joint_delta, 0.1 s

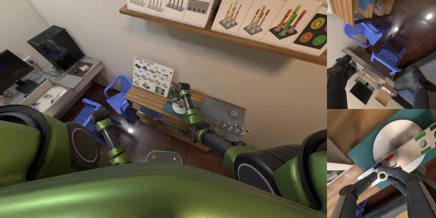R joints -14 22 64 19 -53 148, 632 -55 129, -3 -2 -100, -77 -63 4, 15, tips 0 -16 145, 12 15 146, -12 16 146. L joints 35 -18 124 -26 -106 -32, 327 461 224, 42 39 -82, -90 5 -44, 126, tips 0 75 145, 12 -74 147, -12 -74 147. Torso joints 825. Base. Camera 96 6 989, 44 4 -90, 8 -100 0

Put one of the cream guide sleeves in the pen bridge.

R500502488502509496486t500509497i500492497m500492497 Li500500500m500500500 B500500500
